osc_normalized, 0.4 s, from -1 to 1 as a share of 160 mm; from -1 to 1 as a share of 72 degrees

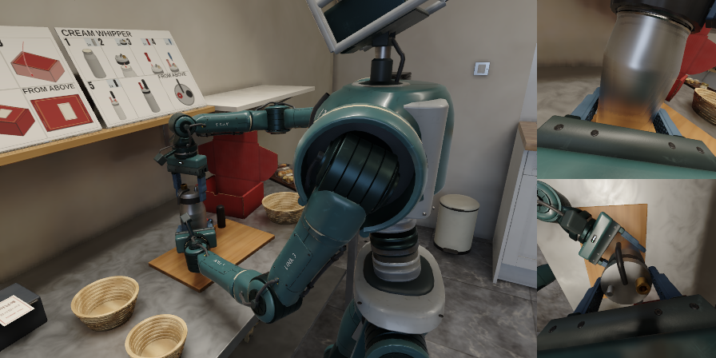R 540 -143 197, -1 -1 -100, 99 -15 -1, 75. L 548 -156 81, 52 -85 -9, -85 -52 1, 78. Base. Camera 25 696 598, 29 -89 -35, -95 -30 -3

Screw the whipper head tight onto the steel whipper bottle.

[-0.001, 0.003, -0.002, -0.003, -0.001, -0.703, -0.25, 0.000, 0.000, 0.000, 0.000, 0.000, 0.000, -0.16, 0.000, 0.000, 0.000]
